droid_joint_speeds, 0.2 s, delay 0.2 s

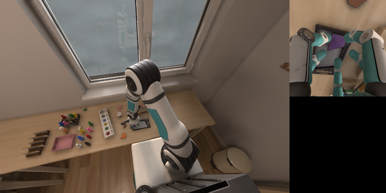R joints -29 37 131 -21 7 89, 408 183 51, 10 1 -99, 77 -63 7, 51, tips 0 -33 147, 31 -10 146, 19 27 147, -20 27 147, -32 -10 146. Torso joints 746. Base. Camera 17 172 907, 62 -14 -77, -21 -98 0

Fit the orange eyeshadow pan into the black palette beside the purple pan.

[-0.10, -0.04, 0.00, 0.23, 0.08, -1.12, 0.68, 0.000, 0.000, 0.000, 0.000, 0.000, 0.000, 0.000, 0.000, 0.000, 0.000, 0.000, 0.000, 0.000, 0.000, 0.000, 0.000, 0.000, 0.000, 0.00]
